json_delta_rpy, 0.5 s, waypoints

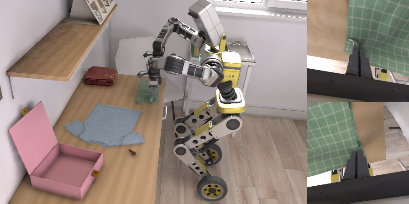R 362 -118 50, -4 0 -100, -1 -100 0, 2. L 366 136 49, -5 0 -100, 0 -100 0, 2. Base. Camera 294 1763 1002, 4 -85 -53, -99 -8 6

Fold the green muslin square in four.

{"right": {"position": {"x": -15.9, "y": -0.7, "z": -24.5}, "rotation": {"roll": -0.2, "pitch": -1.8, "yaw": 0.0}, "grip": 0.05}, "left": {"position": {"x": -5.6, "y": 1.4, "z": -24.0}, "rotation": {"roll": -0.1, "pitch": -2.2, "yaw": 0.0}, "grip": 0.00}}
